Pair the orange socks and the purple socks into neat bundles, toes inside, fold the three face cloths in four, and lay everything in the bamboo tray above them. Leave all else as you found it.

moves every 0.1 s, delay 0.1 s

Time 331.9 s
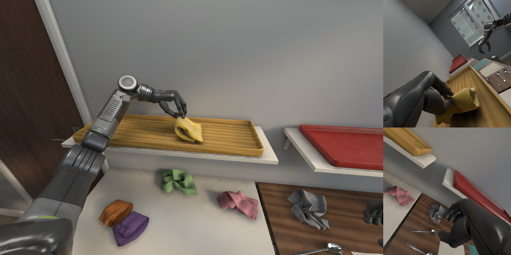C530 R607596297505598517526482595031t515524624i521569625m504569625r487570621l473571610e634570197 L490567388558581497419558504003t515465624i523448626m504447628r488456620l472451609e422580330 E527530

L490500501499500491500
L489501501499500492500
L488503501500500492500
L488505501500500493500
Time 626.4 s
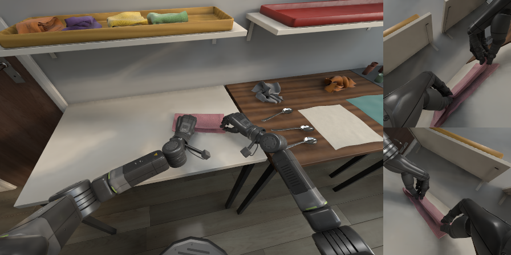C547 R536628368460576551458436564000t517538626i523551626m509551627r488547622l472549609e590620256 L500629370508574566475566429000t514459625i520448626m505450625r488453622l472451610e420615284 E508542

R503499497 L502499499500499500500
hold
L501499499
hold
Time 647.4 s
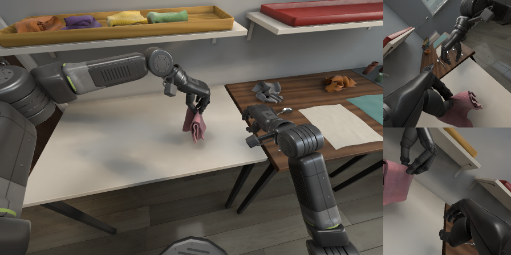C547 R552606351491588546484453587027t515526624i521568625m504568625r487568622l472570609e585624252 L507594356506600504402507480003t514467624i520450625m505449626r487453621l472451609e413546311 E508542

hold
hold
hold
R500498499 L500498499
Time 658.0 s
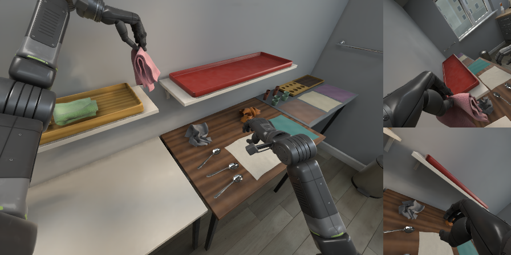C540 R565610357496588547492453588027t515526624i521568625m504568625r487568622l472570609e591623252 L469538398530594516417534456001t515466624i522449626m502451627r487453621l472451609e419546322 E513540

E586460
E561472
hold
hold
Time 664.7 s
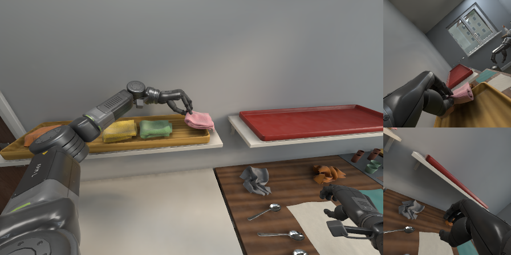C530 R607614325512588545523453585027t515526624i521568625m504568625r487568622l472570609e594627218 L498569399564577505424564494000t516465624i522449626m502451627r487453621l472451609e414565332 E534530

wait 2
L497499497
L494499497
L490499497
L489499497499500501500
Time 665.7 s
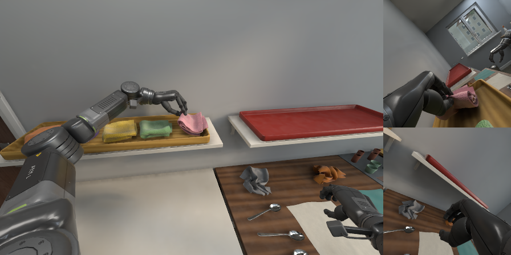C530 R607614325512588545523453585027t515526624i521568625m504568625r487568622l472570609e594627218 L491570399563578505422563494000t516465624i522449626m502451627r487453621l472451609e411564330 E534530

L486502496500500504500
L486504496500500504500
L488504496499500505500
L490505497499500506500
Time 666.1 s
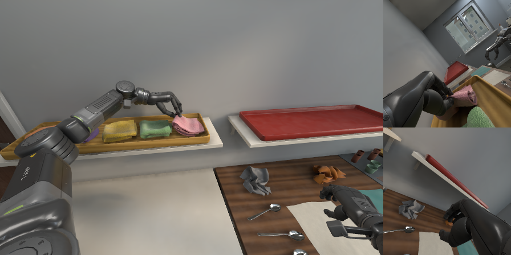C530 R607614325512588545523453585027t515526624i521568625m504568625r487568622l472570609e594627218 L485572398558581504419558494000t516465624i522449626m502451627r487453621l472451609e409564328 E534530

L495506498499500507500
L499507499500500507500
L501507498500500506500
L501507498500500505500
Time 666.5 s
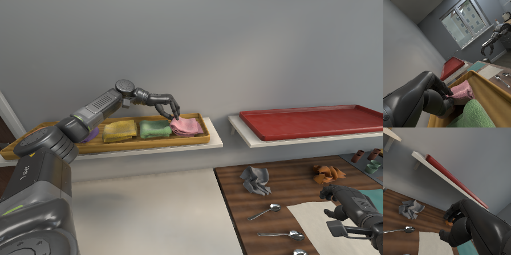C530 R607614325512588545523453585027t515526624i521568625m504568625r487568622l472570609e594627218 L484575398551586503414551493000t516465624i522449626m502451627r487453621l472451609e409563328 E534530

hold
L501501498
hold
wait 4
L502500499500499502500
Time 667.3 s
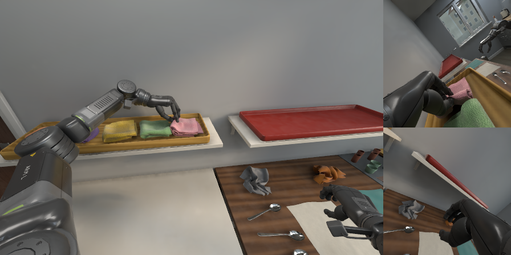C530 R607614325512588545523453585027t515526624i521568625m504568625r487568622l472570609e594627218 L484577397549587503413549493000t516465624i522449626m502452627r487453621l472451609e410563329 E534530

L503502499500497504500
L505503499500497505500
L505502499500497504500
L505502499500496504500
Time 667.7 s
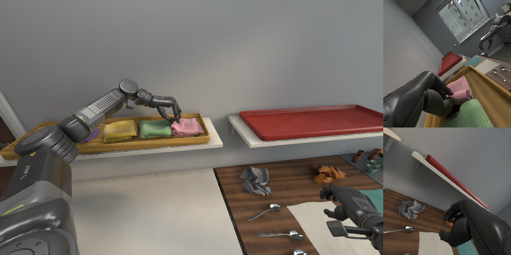C530 R607614325512588545523453585027t515526624i521568625m504568625r487568622l472570609e594627218 L485578398544590505411544490000t516465624i522449626m502452626r487453621l472451609e410563329 E534530

L505503499500496504500e498496499
Le499495500
hold
hold
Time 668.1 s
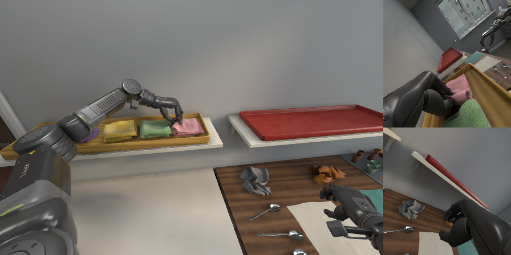C530 R607614325512588545523453585027t515526624i521568625m504568625r487568622l472570609e594627218 L486579398540591506410541487000t516465624i522449626m502452626r487453621l472451609e409562329 E534530

hold
Lt503471488l500499500
Lt501480493i498511496m502504497r500496501l499495501
Lt500496498i499495499m502491499r499489501l499486501
Lt499508500i499485500m500481500r499482500l500479501
Lt499511501i498484499m501483499r500486500l501484500
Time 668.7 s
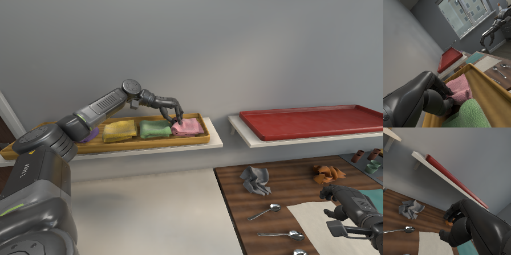C530 R607614325512588545523453585027t515526624i521568625m504568625r487568622l472570609e594627218 L486579398540591506410541487005t515465624i523444627m503446626r487446622l471442610e409562329 E534530

Lt500512501i498485498m502486499r501492499l501492499
Lt500505500i499494499m502495499r501494500l501497499
Lt500501500i500499500
Lt500499500i500502501m500501500
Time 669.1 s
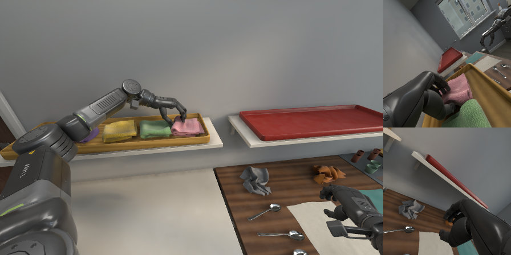C530 R607614325512588545523453585027t515526624i521568625m504568625r487568622l472570609e594627218 L486579398540591506410541487031t515476624i521430625m505431625r488433621l472430609e409562328 E534530

Lt500494499i500499500m499500500r500502500l500502500
Lt501490499i500501500m499501500l500503500
Lt501489498i500502499m500501500
Lt500493499
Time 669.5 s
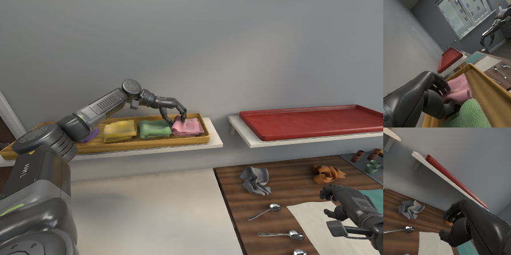C530 R607614325512588545523453585027t515526624i521568625m504568625r487568622l472570609e594627218 L486579398540591506410541487023t516469623i521431625m504431625r488434622l472431609e409562328 E534530

Lt500498500m500501500r500502500l500502500
Lt500502500i500499500
Lt500503501
Li500499501r500501500l500501500
Lt500502501i500499501
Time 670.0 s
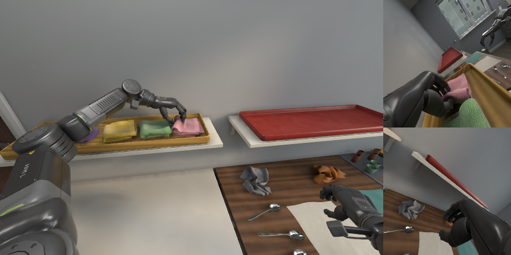C530 R607614325512588545523453585027t515526624i521568625m504568625r487568622l472570609e594627218 L486579398540591506410541487021t515468624i521431625m504433625r488436622l472434609e409562329 E534530

Lt500502500
Lr500501500l500501500
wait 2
L499494498500500501500t500500501
L498489498
L498484497
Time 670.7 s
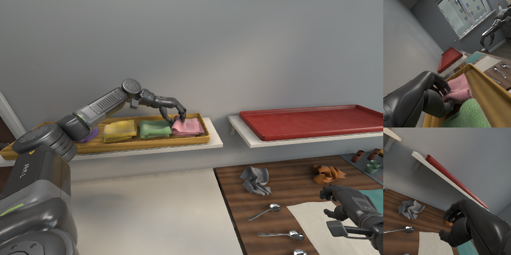C530 R607614325512588545523453585027t515526624i521568625m504568625r487568622l472570609e594627218 L485578398540592506409540487023t515470624i521431625m504433625r488437622l472435609e410561329 E534530

L497482497t500505500i500501500m500499501r500494500l500494500
L497481496500499500500
L497480495500498500500m500499500
L498479493500497500500
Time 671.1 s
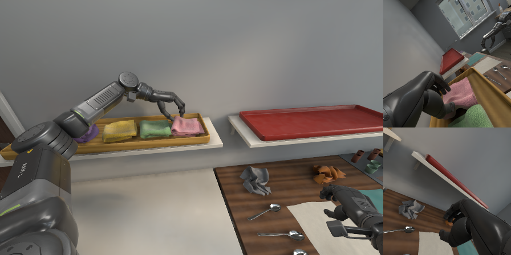C530 R607614325512588545523453585027t515526624i521568625m504568625r487568622l472570609e594627218 L484571397540592506410540486028t515474624i521432625m504432626r488431622l472429609e409560328 E534530

L498478492500497500500
L499479490500497500500
L499481489500497501500
L500483487500496501500
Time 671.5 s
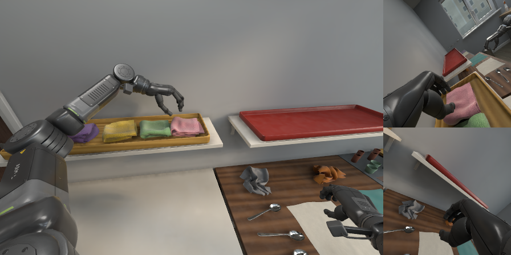C530 R607614325512588545523453585027t515526624i521568625m504568625r487568622l472570609e594627218 L483564394539592508410540482028t515475624i521432625m504431625r488431622l472429609e407558327 E534530

L500484485500495501500
L500485484500495501500
L500486484500495502500
L500489484499496502500
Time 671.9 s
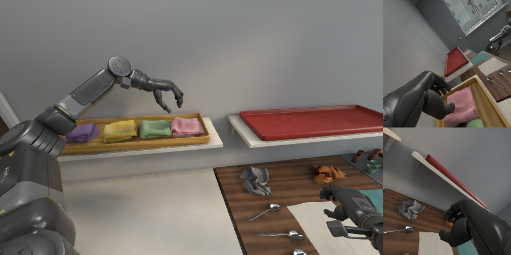C530 R607614325512588545523453585027t515526624i521568625m504568625r487568622l472570609e594627218 L483558389537592510411538476028t515475624i521432625m504431625r488431622l472429609e404557324 E534530

L501491485499496501500
L501495490
hold
L500498499
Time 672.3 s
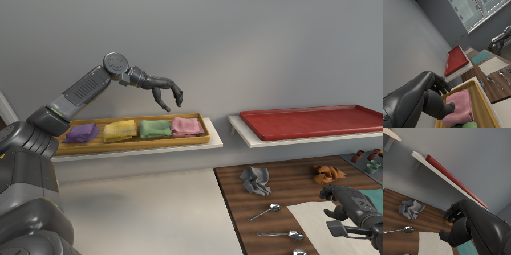C530 R607614325512588545523453585027t515526624i521568625m504568625r487568622l472570609e594627218 L483556386535593511411537472028t515475624i521432625m504431625r488431622l472429609e402557323 E534530

hold
hold
hold
hold
B497502507
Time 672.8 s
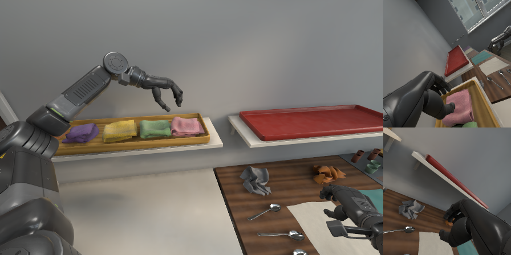C530 R607614325512588545523453585027t515526624i521568625m504568625r487568622l472570609e594627218 L483556386535593511411537472028t515475624i521432625m504431625r488431622l472429609e402557323 E534530

B490504519
B482507532
B475510544
B470513556
